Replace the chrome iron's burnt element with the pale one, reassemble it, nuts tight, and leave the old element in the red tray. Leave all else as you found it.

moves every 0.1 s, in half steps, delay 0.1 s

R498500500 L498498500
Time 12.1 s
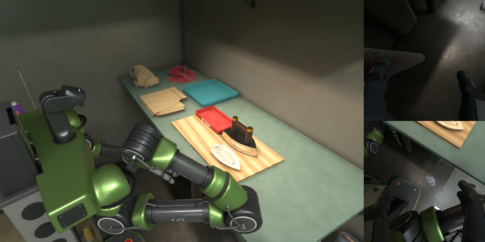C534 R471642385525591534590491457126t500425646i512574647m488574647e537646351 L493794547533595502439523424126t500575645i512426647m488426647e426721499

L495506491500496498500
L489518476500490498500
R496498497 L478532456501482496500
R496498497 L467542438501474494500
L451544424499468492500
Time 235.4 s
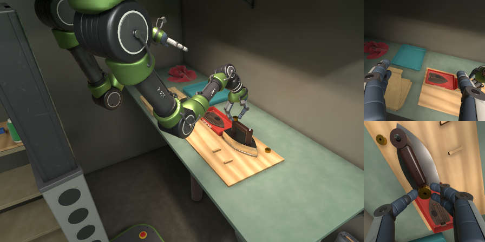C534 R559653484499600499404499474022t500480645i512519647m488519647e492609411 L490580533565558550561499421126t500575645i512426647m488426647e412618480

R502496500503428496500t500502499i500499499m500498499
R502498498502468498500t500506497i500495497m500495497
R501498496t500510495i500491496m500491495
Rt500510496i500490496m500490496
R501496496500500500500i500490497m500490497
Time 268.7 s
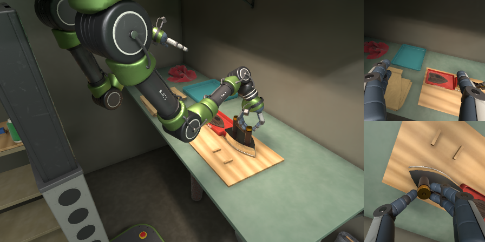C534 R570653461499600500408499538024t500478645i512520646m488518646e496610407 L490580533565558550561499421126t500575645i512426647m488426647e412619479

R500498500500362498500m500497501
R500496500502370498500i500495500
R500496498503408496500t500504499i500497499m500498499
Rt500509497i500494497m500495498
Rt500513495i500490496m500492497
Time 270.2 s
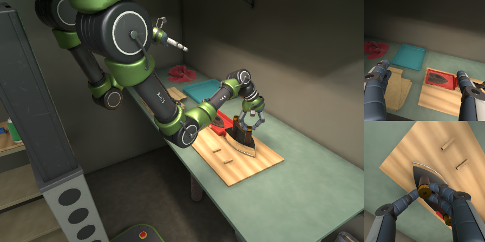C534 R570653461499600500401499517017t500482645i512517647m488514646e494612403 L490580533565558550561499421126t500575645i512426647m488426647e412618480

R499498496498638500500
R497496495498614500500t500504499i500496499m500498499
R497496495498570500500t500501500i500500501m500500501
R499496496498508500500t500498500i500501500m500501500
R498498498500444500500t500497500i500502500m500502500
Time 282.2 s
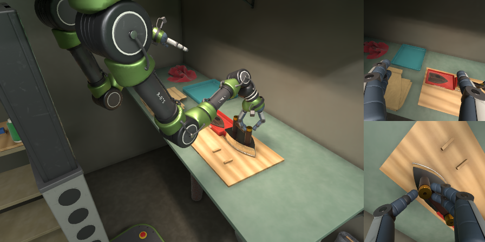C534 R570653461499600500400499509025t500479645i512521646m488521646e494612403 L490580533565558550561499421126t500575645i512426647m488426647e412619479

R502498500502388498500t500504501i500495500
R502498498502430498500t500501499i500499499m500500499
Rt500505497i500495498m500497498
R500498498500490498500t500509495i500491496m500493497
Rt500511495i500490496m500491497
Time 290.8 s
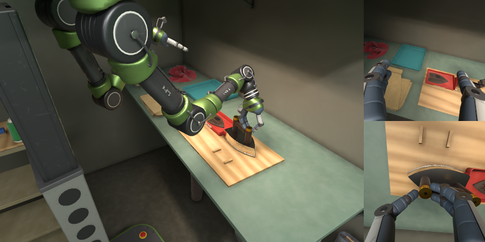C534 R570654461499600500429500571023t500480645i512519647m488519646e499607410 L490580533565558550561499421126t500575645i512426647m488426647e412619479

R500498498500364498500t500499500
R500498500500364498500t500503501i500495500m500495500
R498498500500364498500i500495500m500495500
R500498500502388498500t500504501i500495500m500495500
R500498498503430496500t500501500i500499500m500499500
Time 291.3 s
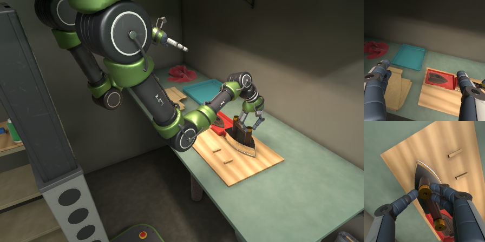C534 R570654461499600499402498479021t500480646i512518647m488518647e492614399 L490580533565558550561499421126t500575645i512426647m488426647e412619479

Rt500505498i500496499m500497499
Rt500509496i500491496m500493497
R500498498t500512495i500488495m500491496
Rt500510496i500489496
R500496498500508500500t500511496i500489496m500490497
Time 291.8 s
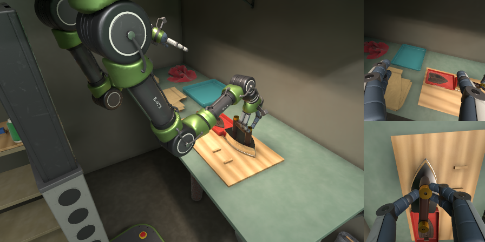C534 R570654461500600500413500450017t500483645i512517646m488516646e491615396 L490580533565558550561499421126t500575645i512426647m488426647e412619479

R501496496500544500500
R501498496500586500500
R501498496500618500500
R501496496500632500500
R499496496500636498500
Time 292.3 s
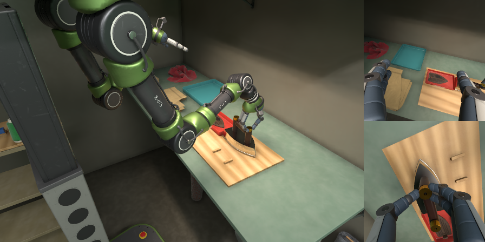C534 R570654461499600500401499487016t500483645i512516646m488516646e492614400 L490580533565558550561499421126t500575645i512426647m488426647e412619479

R499496496500638498500
R499496496498638498500
R499496496498630498500t500508497i500492497m500493497
R499496496498592498500t500503499i500497499m500497499
R501496496498544500500t500499500i500501500m500501500
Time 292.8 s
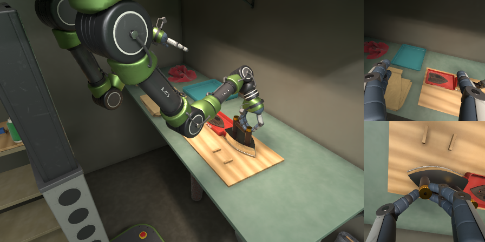C534 R570654461500600501435499576016t500483645i512516646m488516646e500606411 L490580533565558550561499421126t500575645i512426647m488426647e412619479

R500496498500474500500t500498500i500502500m500502500
R500498498500418502500t500497500i500503500m500503500
R500498498500382500500t500497500m500503500
R500498498500368500500
R500498498500364498500i500501500m500502500
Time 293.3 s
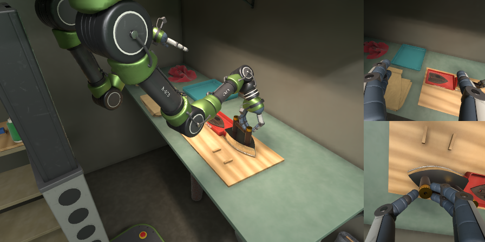C534 R570654461499600500423499564023t500480645i512520647m488519647e498608409 L490580533565558550561499421126t500575645i512426647m488426647e412619479

R500498500500362498500t500503501i500496500m500496500
R498498500500362498500i500495500m500495500
R500498500502370498500t500504500i500495500m500495500
R500498500503410496500i500498499m500498499
R500498498503460496500t500507497i500495498m500496498
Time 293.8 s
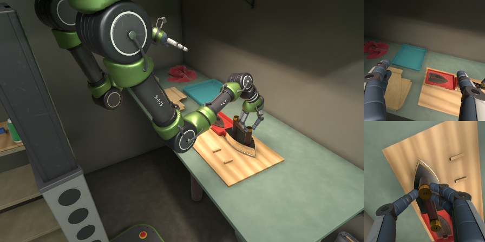C534 R570654461499600499405498470020t500481646i512517647m488517647e492614398 L490580533565558550561499421126t500575645i512426647m488426647e412619479

R501498496500528498500t500511495i500491496m500492496
R501498496500582500500t500509496i500491497m500493497
R501498496500616500500t500507497i500493498m500494498
R499496496500632500500t500506498i500494498
R499496494500636498500
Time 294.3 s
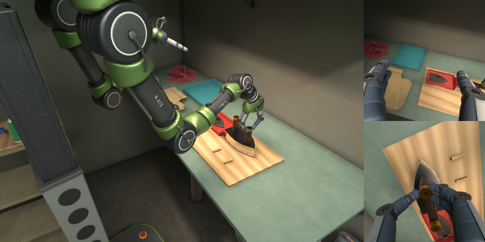C534 R570654461499600500401499487017t500483644i512517646m488516646e492614400 L490580533565558550561499421126t500575645i512426647m488426647e412619479

R499496496498638498500
R499496496498638498500
R499496496498630498500t500505499i500496499m500496499
R499496496498592498500t500502500i500499500m500499500
R501496496498544500500t500499500i500501500m500501500
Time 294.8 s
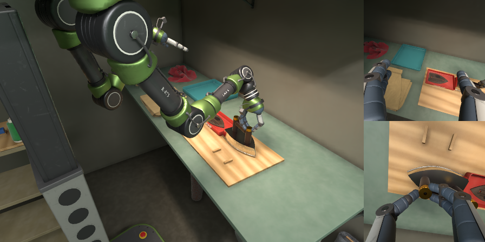C534 R570654461500600500435500576017t500483645i512517646m488517646e500606411 L490580533565558550561499421126t500575645i512426647m488426647e412619479

R500498498500474500500t500498500i500502500m500502500
R500498498500418502500t500497500i500502500m500503500
R500498498500380500500
R498498498500368500500
R500498498500364498500i500501500
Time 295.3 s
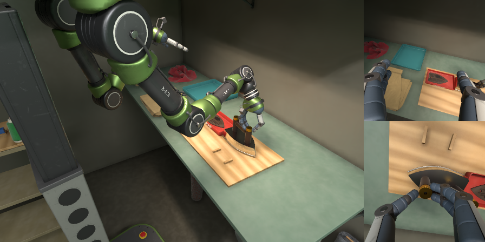C534 R570654461499600500423499563023t500480645i512520647m488520646e498608409 L490580533565558550561499421126t500575645i512426647m488426647e412619479

R500498500500364498500t500503500i500496500m500496500
R500498500500362498500t500504500i500495500m500495500
R500498500502370498500i500495500
R500496500502408498500t500501499i500499499m500499499
Rt500506498i500495498m500497499
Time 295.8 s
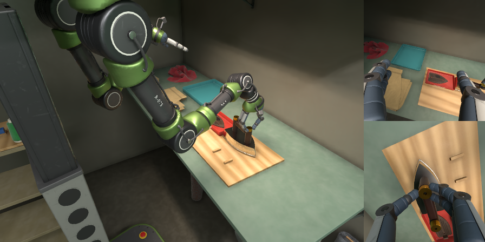C534 R570654461499600499405499470019t500481645i512517647m488517647e492614398 L490580533565558550561499421126t500575645i512426647m488426647e412619479

R500498498500482498500t500511495i500491496m500493497
Rt500511496i500490496m500491497
Rt500511496i500489497m500490497
Ri500490497
R498496498500524500500
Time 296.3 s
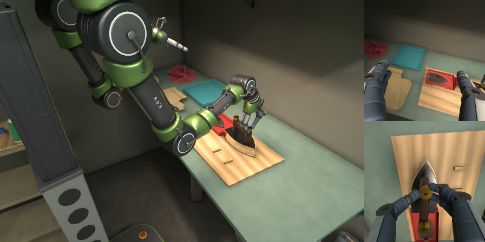C534 R571654461500600499413500450016t500484644i512517646m488517646e491615397 L490580533565558550561499421126t500575645i512426647m488426647e412619479

R499498496500568500500
R499498496500606500500
R499498496500628498500
R498498498500634498500
R498496498500636498500
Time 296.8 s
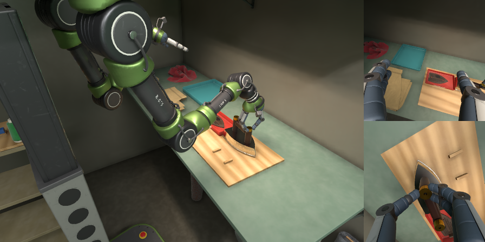C534 R570654461499600500400499497016t500483644i512516646m488517646e492613401 L490580533565558550561499421126t500575645i512426647m488426647e412619479

R498496498500638498500
R498498498500638498500
R498496498498614498500t500505498i500496498m500495498
R500496498498570500500t500501500i500499500m500500501
R500496498498508500500t500498500i500501500m500502500
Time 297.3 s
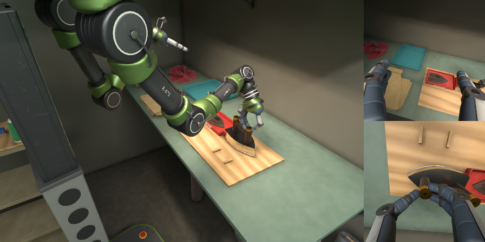C534 R570654460500600501442500581016t500483644i512516646m488517646e501606412 L490580533565558550561499421126t500575645i512426647m488426647e412619479

R500498498500444500500t500497500i500502500m500503500
R500498500500396500500t500497500i500503500m500503500
R500498498500372500500m500502500
R500498498500364500500i500503500m500502500
R500498498500364500500t500499501
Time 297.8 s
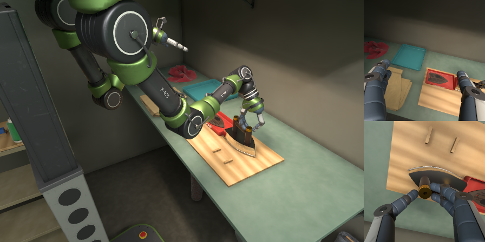C534 R570653461499600500417500556024t500479645i512520647m488520647e497609408 L490580533565558550561499421126t500575645i512426647m488426647e412619479

R500498500500364498500t500503501i500495500m500495500
R500498500502364498500i500495500
R500498500502388498500t500505500i500495500
R500498498502430498500t500503499i500499499m500499499
R500498498500492498500t500507497i500495498m500496498
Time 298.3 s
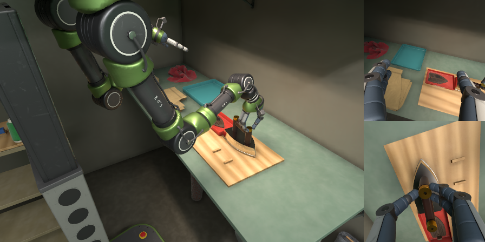C534 R570653461499600499407499463019t500481646i512518647m488517647e492614398 L490580533565558550561499421126t500575645i512426647m488426647e412619479

R499498496500556498500t500511495i500491496m500492496
R499498496500602500500i500490496m500491496
R499498496500626500500t500511496i500490497m500490497
R499496496500636498500i500491498
R499496496500638498500t500510497i500493498m500492498
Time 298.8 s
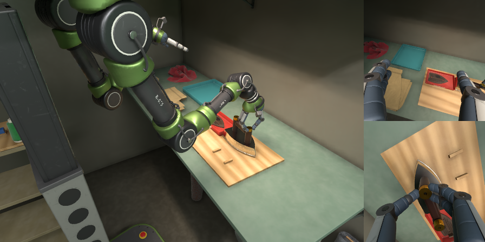C534 R570654461499600500400499497016t500483645i512516646m488516646e492613401 L490580533565558550561499421126t500575645i512426647m488426647e412619479

R499496496498638498500t500508497i500495498m500494498
R499498496498638498500
R499496496498614498500t500504499i500497499m500497499
R499496496498570498500t500500501i500499500m500499500
R500496498498508500500t500498500i500501500m500501500
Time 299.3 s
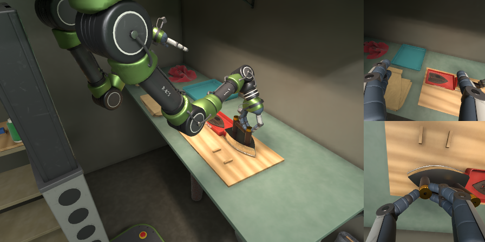C534 R570654461500600500442500581017t500483645i512517646m488517646e501606412 L490580533565558550561499421126t500575645i512426647m488426647e412619479

R500498498500442500500t500497500i500502500m500502500
R500498500500396502500t500496500i500503500m500503500
R500500498500372500500t500497500
R500498498500366500500i500502500
R500498498500364498500m500502500
